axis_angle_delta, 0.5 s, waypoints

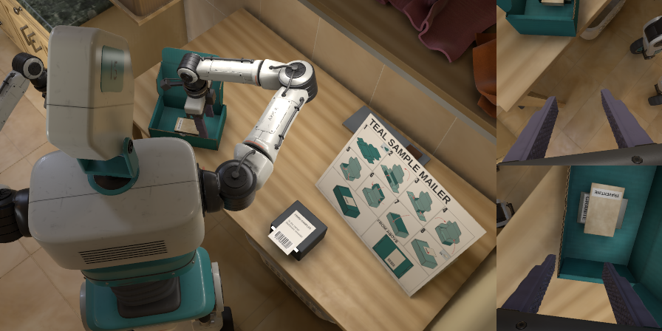R 437 -210 97, -3 -11 -99, 94 -34 1, 67. L 495 128 122, -5 -42 -91, -99 13 0, 62. Base. Camera -463 -167 1430, 48 -10 -87, -16 -99 2

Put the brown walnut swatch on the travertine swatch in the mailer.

right position: -3.0 -18.8 0.5; rotation: 0.01 -0.11 -0.99 28.2
left position: 0.0 0.0 0.0; rotation: 0.22 -0.43 0.87 0.1
base: 0.0 0.0 0.0
